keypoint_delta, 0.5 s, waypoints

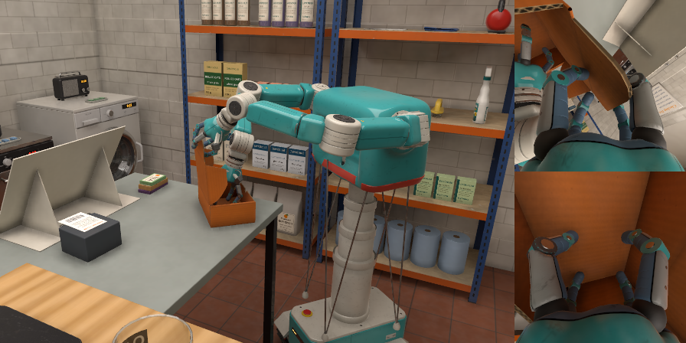R -113 598 1371, -31 94 -11, -86 -23 45, 80, tips 0 -47 123, 46 0 123, 0 47 123, -47 0 123. L -173 378 1295, -63 66 41, -60 -8 -80, 31, tips 0 21 123, 30 0 123, 0 -23 123, -25 0 124. Base. Camera 1424, 1 34 94, 100 -2 0

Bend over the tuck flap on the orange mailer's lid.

R502516504503501498496498503t500498501i500500500m500500500r473500497 L513499504514500522477496473t500480492i480500491m500526488r527500487 B500500500
